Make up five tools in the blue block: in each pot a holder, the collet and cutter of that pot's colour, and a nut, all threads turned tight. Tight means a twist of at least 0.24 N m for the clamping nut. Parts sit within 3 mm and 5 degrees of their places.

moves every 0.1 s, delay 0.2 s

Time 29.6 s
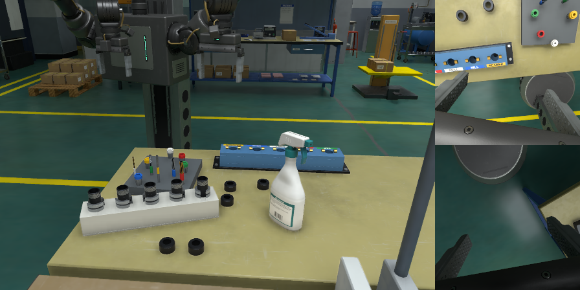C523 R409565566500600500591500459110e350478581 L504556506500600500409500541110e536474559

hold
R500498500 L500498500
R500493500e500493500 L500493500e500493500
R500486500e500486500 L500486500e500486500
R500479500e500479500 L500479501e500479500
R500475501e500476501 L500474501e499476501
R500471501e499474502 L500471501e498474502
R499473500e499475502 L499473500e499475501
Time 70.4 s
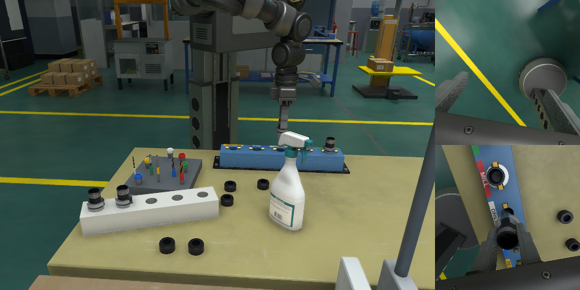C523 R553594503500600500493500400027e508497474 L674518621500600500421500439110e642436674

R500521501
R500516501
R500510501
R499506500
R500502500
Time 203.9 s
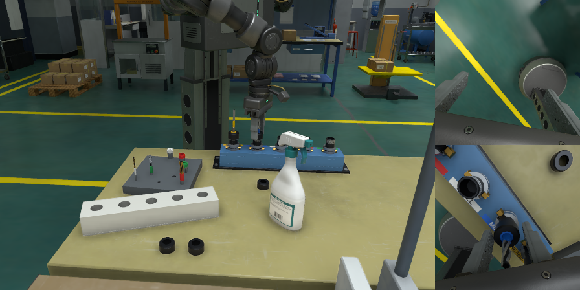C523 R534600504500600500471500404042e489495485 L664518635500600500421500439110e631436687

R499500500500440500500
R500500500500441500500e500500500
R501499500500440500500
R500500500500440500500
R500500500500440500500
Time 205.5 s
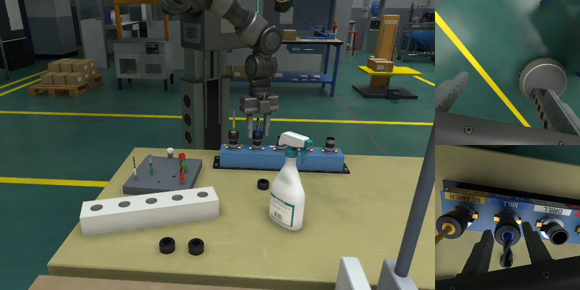C523 R534600504500600500596500530042e491491485 L664518635500600500421500439110e631436687

hold
hold
hold
hold
R500500500500523500500
R500500500500546500500
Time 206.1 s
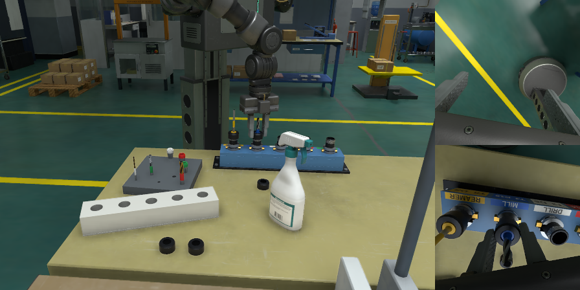C523 R534600504500600500596500530034e491491486 L664518635500600500421500439110e631436687

R500500500500559500500
R500500500500560499500e494509498
R500500500500559499500
R500500500500560500500
R500500500500559500500
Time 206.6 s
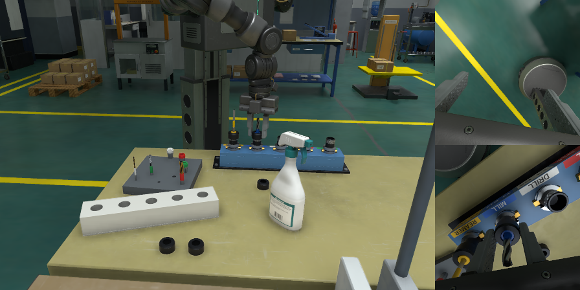C523 R534600504500600500587500450034e489494485 L664518635500600500421500439110e631436687

R501500500500559499500e495507499
R501500500500559499500
R501500499500560500500
R501500499500560500500
R501501499500560500500e496506499
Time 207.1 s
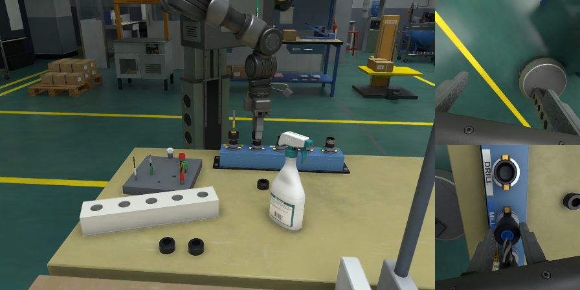C523 R534600505500600500492500400034e486500484 L664518635500600500421500439110e632436688

R501501499499559499500
R500501499499560499500
R500501498500560500500
R500500498500559500500
R500501498500560500500e498506500
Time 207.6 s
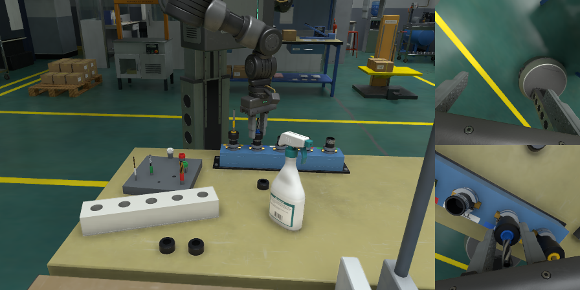C523 R534600505500600500410500456034e484504484 L664518635500600500421500439110e631436688

R500501499499560500500
R500501499499560500500
R500501499500560500500e498505500
R499501498500559500500e501497500
R499501499500559500500
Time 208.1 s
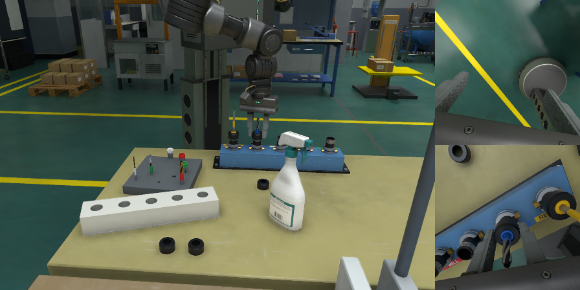C523 R534600505500600500417500555034e483507484 L664518635500600500421500439110e631436688

R499501499500560500500e499502500
R499501499500560500500e499503500
R499501499500560500500e502495500
R499501499500560500500
R499501499500559500500
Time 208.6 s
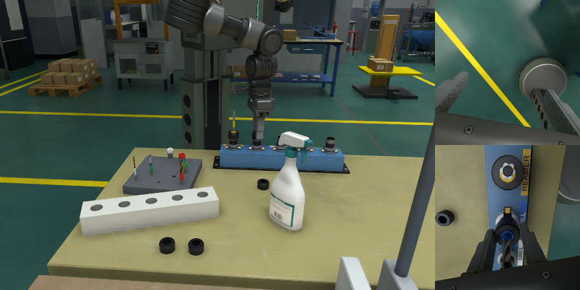C523 R535600504500600500505500600034e484506484 L664519635500600500421500439110e631436687

R499501500500558500500e498506500
R499501500500546500500
R499501500500532500510
R499501500500517500508
hold
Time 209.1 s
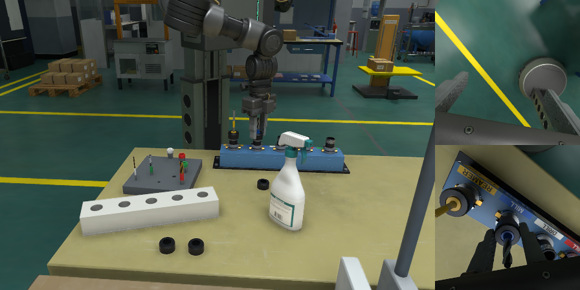C523 R534600504500600500579500562034e483508484 L664518635500600500421500439110e631436687

hold
hold
hold
R500499500500477500500
R500499500500454500500
R500499500500441500500e503492500
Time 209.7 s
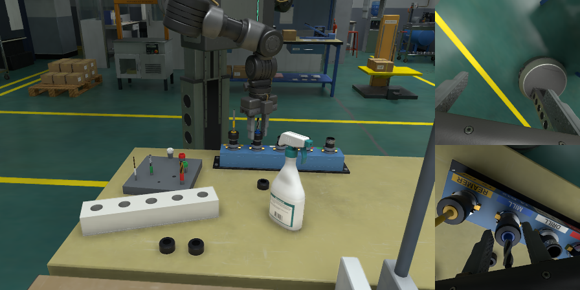C523 R534601504500600500581500559042e483508484 L664518635500600500421500439110e631436687

R500500501500441500500
R500500501500441500500e503491500
R500500500500440500500
R500499500500440499500
R500500500500440500500e503491500 Le500500500
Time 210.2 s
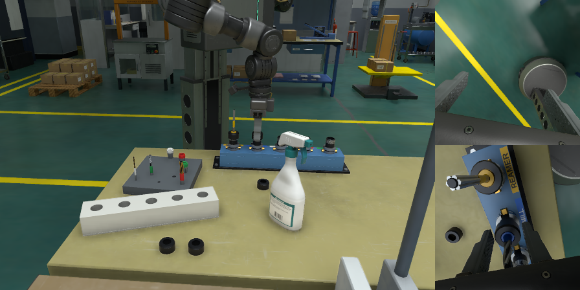C523 R534600504500600500495500600042e484504484 L664518635500600500421500439110e631436688

R500500500500440500500
R500500500500441500500
R500500501500440500500e504492500
R500499500500440500500
R500499500500441500500
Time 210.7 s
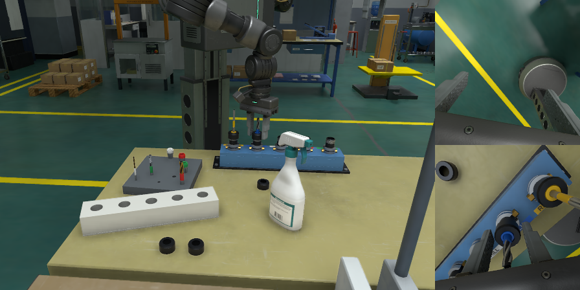C523 R534601505500600500411500546042e486501484 L664518635500600500421500439110e631436688

R500500500500441499500e503492501
R500500500500441499500
R500500500499441500500
R500500500499441500500e507490502
R500500500500440500500
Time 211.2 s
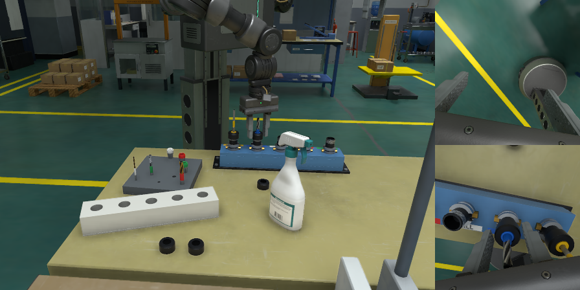C523 R534600504500600500415501447042e488497484 L664518635500600500421500439110e631436687

R500499500500441500500e500499500
R500500500500440500500
R499500500500440500500
R499500500500441500500e497503499
R500500500500441500500
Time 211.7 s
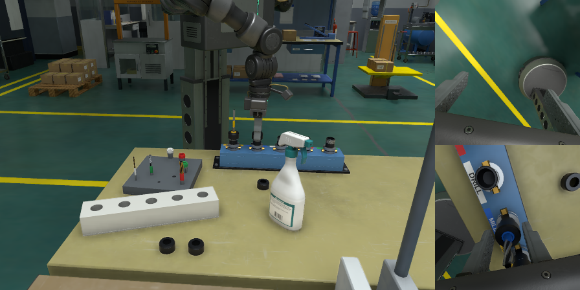C523 R534600504500600500503500400042e489494485 L664518635500600500421500439110e631436688

R500500500500440500500
R500500500500440500500e500499500
R500500500500441500500
R500500500500441500500
R500499500500443500500
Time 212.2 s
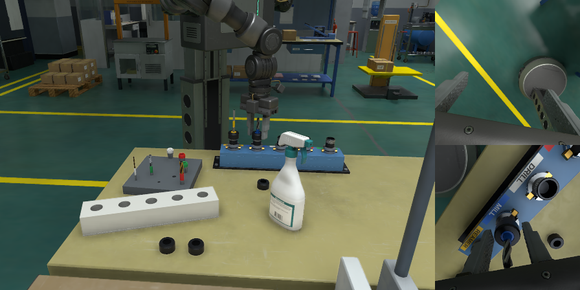C523 R534601505500600500587500452042e489495485 L664519635500600500421500439110e631437687

R500500501500453500500
R500500500500467500500
R500500500500483500500
hold
hold
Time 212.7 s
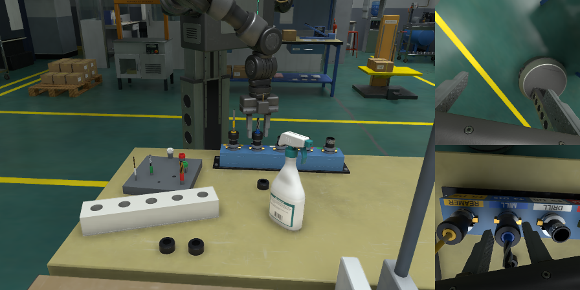C523 R534600505500600500596500528042e490493485 L664518635500600500421500439110e631437687

R500500500500500500483
hold
hold
hold
hold
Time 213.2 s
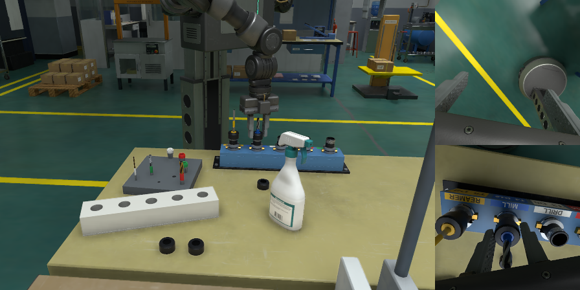C523 R534600505500600500595500530035e490493485 L664518635500600500421500439110e631437687

hold
R500500500500522500500
R500500500500544500500
R500500500500556500500
R500500500500557500500
R500500500500556500500
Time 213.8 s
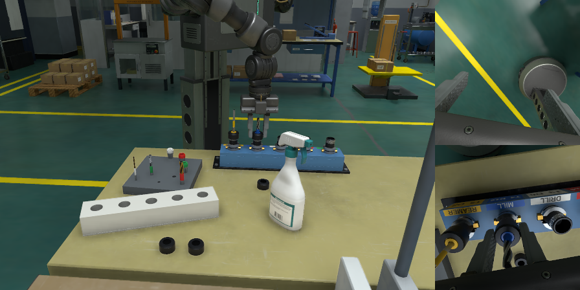C523 R534600505500600500598500482034e489495485 L664518635500600500421500439110e631437687

R500500500500556500500
R500500500500556500500e496505498
R500500500500556500500
R500500500500557500500
R500500500500556500500
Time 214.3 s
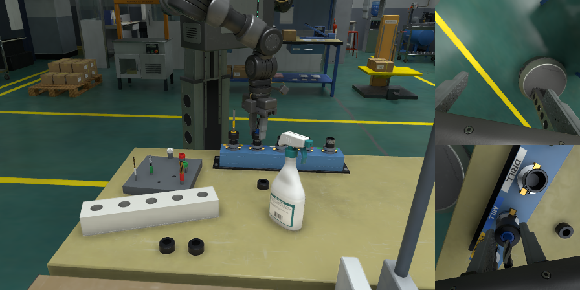C523 R534601505500600500540500408034e487499484 L664518635500600500421500439110e631436688

R500500500500557500500
R500500500500557500500e495507499
R500500500500557500500
R500500500500556500500
R500500500500551500500e496503499
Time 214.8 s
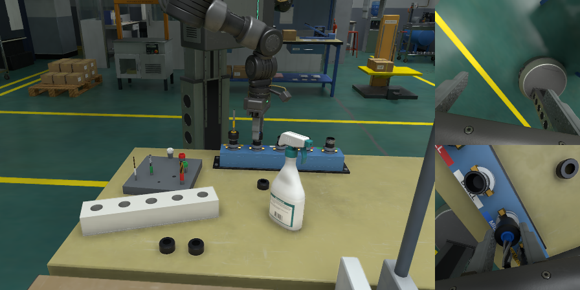C523 R534601505500600500446500416034e485503484 L664518635500600500421500439110e631436688

R500500500500546500500
R500500500500537500500
R500500500500531499500
R500500500500523499500
R500500500500515500500
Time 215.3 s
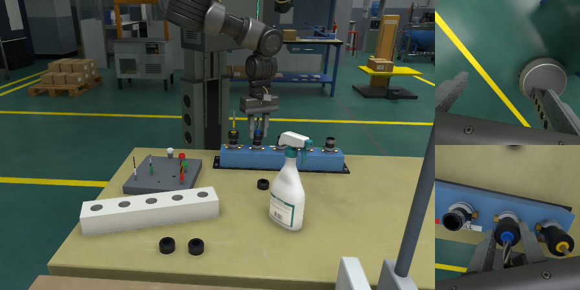C523 R534601505500600500403500474034e484506483 L664518635500600500421500439110e631437687

R500500500500508500500
hold
hold
R500500500500520500500
R500500500500541499500e498501500
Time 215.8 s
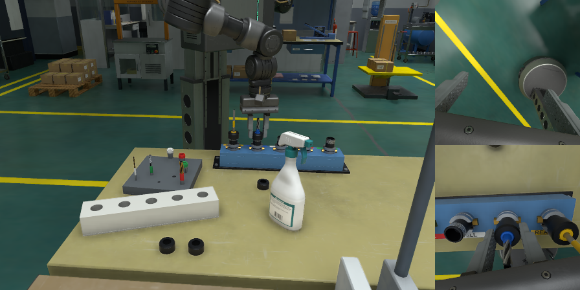C523 R534601505500600500401500489034e484506484 L664518635500600500421500439110e631437687

R500500500500553499500e500496500
R500500500500554500500
R500500500500555500500e499503500
R500500500500555500500
R500500500500556500500e501498500
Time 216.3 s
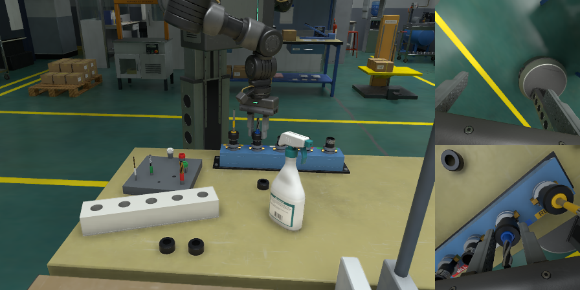C523 R534601505500600500424500565035e483507484 L664519635500600500421500439110e631436688

R500501500500556500500e502496500
R500500500500556500500
R500500500500555500500e498504500
R500500500500551500500
R499501500500546499500
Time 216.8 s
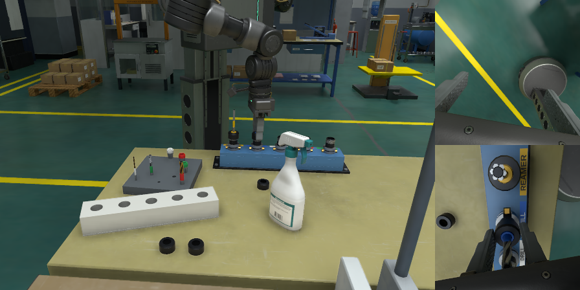C523 R534601505500600500507500600035e483507484 L664519635500600500421500439110e631436688

R499501500500538499500
R500501500500532500500e501498500
R500500500500524500500e505490500
R500500500500517500500
R500500500501509500500
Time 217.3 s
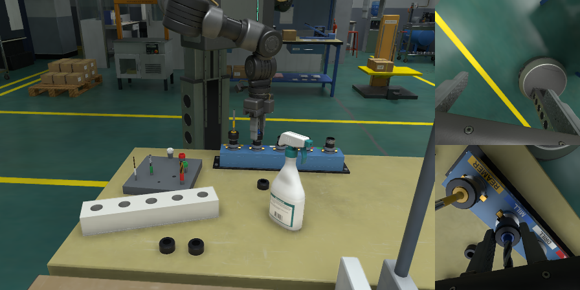C523 R534601505500600500562500578035e483507484 L664518635500600500421500439110e631436688

hold
R500500500500502500500
hold
hold
hold
R500500500500501500510
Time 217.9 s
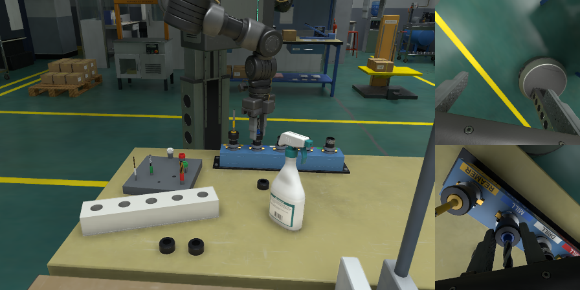C523 R534601505500600500568500573034e483507484 L664518635500600500421500439110e631436687

R500500500500501500508
hold
hold
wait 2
R500500500500481500500
R500500500500461500500e502494500
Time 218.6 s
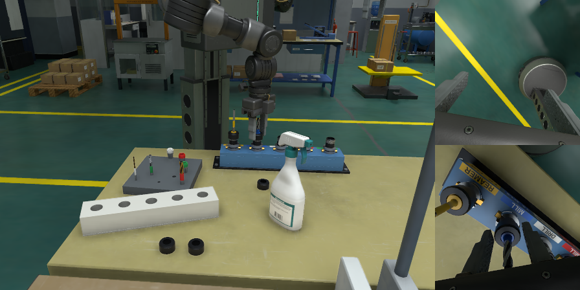C523 R534601505500600500568500573042e483507484 L664518635500600500421500439110e631436687

R500500499500450500500
R500499499500452500500
R500499500500462500500
R500500500500473500500e501495500
R499500500500485500500
